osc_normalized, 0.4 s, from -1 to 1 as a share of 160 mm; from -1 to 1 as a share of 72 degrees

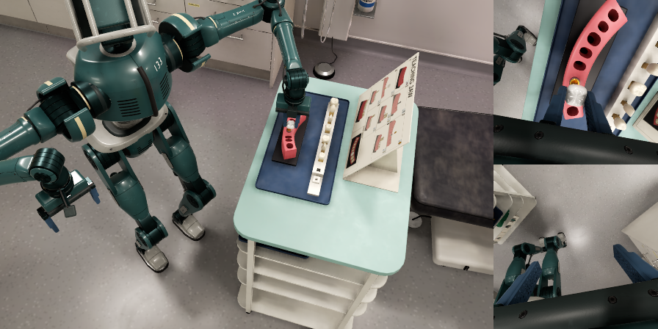R 296 -358 1113, 0 0 -100, 0 -100 0, 110. L 377 388 937, 0 1 -100, 81 59 1, 29. Base. Camera 1002 -447 2122, -41 41 -81, 69 72 1

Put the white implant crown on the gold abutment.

[0.000, 0.000, 0.000, 0.000, 0.000, 0.000, -1.00, -0.027, 0.013, -0.035, -0.003, 0.000, 0.003, 1.00, 0.000, 0.000, 0.000]
